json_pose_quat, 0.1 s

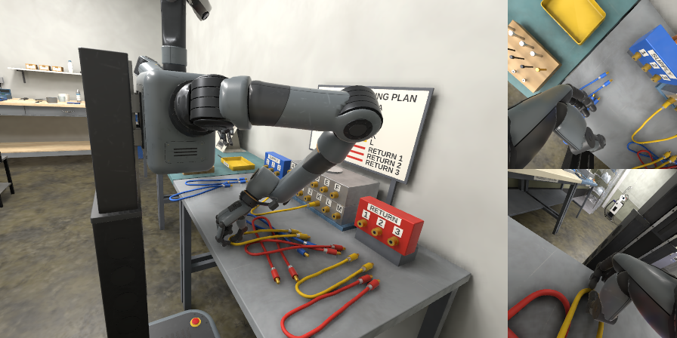R 178 -136 825, -1 -1 -100, -100 9 0, 0, tips 16 36 108, 24 53 109, 6 45 64, -14 42 56. L 368 342 1055, -8 -86 -50, -6 -49 87, 47, tips 17 -15 124, 26 -79 125, 6 -79 125, -13 -41 66. Base. Camera -91 -737 1279, 46 83 -30, 88 -46 8
{"right": {"position": [0.178, -0.136, 0.825], "rotation": [0.004, 0.674, -0.739, 0.000], "gripper": 0.000, "thumb": [0.016, 0.036, 0.108], "index": [0.024, 0.053, 0.109], "middle": [0.006, 0.045, 0.064], "ring": [-0.014, 0.042, 0.056]}, "left": {"position": [0.368, 0.342, 1.055], "rotation": [0.501, 0.864, -0.045, -0.020], "gripper": 0.047, "thumb": [0.017, -0.015, 0.124], "index": [0.026, -0.079, 0.125], "middle": [0.006, -0.079, 0.125], "ring": [-0.013, -0.041, 0.066]}, "base": [0.000, 0.000, 0.000]}

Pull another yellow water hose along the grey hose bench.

{"right": {"position": [0.176, -0.136, 0.824], "rotation": [0.004, 0.674, -0.738, 0.000], "thumb": [0.021, 0.056, 0.096], "index": [0.022, 0.034, 0.094], "ring": [-0.013, 0.042, 0.056]}, "left": {"position": [0.368, 0.342, 1.054], "middle": [0.006, -0.078, 0.125], "ring": [-0.013, -0.041, 0.067]}}
